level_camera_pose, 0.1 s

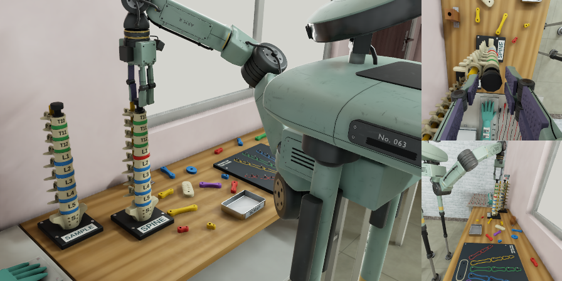R -177 325 1038, 0 100 0, 77 0 -64, 40. Base. Camera 720, 1 39 92, 100 -3 0
R456581510500600500577500436040 B500500500

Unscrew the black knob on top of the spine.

R456581510500600500543500410019
